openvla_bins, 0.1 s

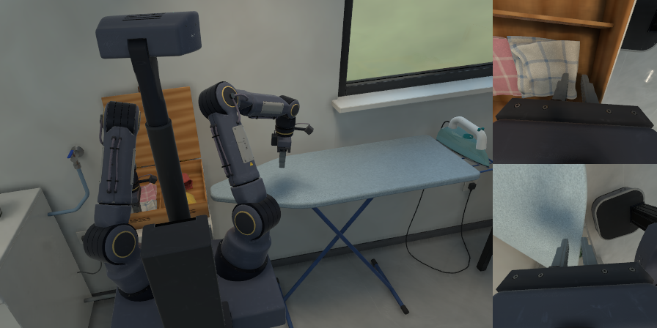R 134 -6 1318, -2 85 52, -7 52 -85, 22. L -420 196 1368, 7 84 53, 18 51 -84, 22. Base. Camera 1745, -7 -84 -53

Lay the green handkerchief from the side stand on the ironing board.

128 128 128 128 128 128 50 128 122 125 129 128 128 51 128 128 128
